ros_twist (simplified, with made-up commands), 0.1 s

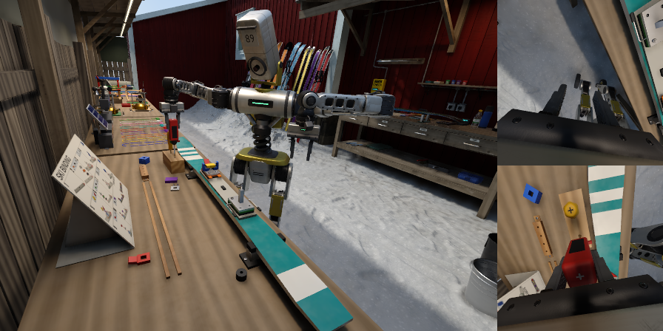R 151 -442 240, 0 1 -100, -75 66 1, 42. L 322 222 234, 0 0 -100, 1 -100 0, 50. Base. Camera 1209 271 515, -90 -25 -36, -29 95 6

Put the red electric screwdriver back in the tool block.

right_twist: {linear: {x: 0.001, y: 0.007, z: -0.007}, angular: {x: 0.00, y: 0.00, z: 0.00}}
right_gripper: {position: 0.032}
left_twist: {linear: {x: 0.000, y: 0.000, z: 0.000}, angular: {x: 0.00, y: 0.00, z: 0.00}}
left_gripper: {position: 0.050}
cmd_vel: {linear: {x: 0.000, y: 0.000}, angular: {z: 0.00}}
